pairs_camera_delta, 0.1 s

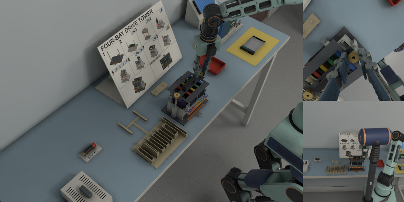R 205 -123 1502, -5 65 76, 92 -26 28, 23. Base. Camera 1212, 4 -64 -76

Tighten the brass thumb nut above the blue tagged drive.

position x=+1 y=+1 z=+0 rotation rx=-1.0 ry=+19.2 rz=+21.9 grip=-10 | base forward=+0 left=+0 turn_left=+0.0
